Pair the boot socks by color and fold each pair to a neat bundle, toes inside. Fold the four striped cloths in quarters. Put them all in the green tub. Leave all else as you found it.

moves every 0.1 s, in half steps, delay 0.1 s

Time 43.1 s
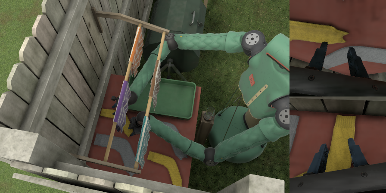C565 R418936428435575491486500599038e529891537 L449943391452587487526500403041e583938345

R430552506501500497500 L476514514
R450540506 L485508509
R479516499 L495500503
hold
R505494497
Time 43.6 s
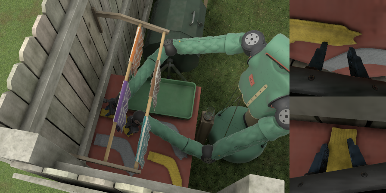C565 R405946429436577491486500599038e527893527 L443946394452587487526500403041e580936349

hold
hold
hold
R501498497 L500498496
R503496496
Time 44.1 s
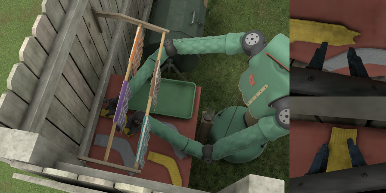C565 R405945429436577491486500599038e527893527 L444946394452587487526500403041e580936349

R503496496
L504496498
hold
hold
R504502498 L503502501
R504508500 L501508502
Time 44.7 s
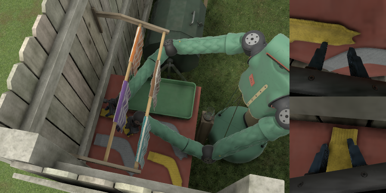C565 R405945429436577491486500599038e527893526 L444946393452587487526500403041e580936349

R503512501 L502512504
R503512501 L502510504
R504512500 L503510505
R504510500 L502510504
R503506501 L503508501
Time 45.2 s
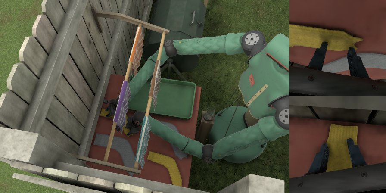C565 R405950429436577491486500599038e528895526 L443950395452587487526500403041e580937350

hold
L504498498500500500497
hold
hold
hold
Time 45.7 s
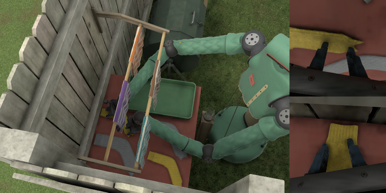C565 R405950429436576491486500599038e528895526 L443951395452587487526500403038e581937350

hold
R502500499 L502500499
R502502499 L502502499
hold
L502502499500500500503
hold
L504500498500500500503
Le491492500
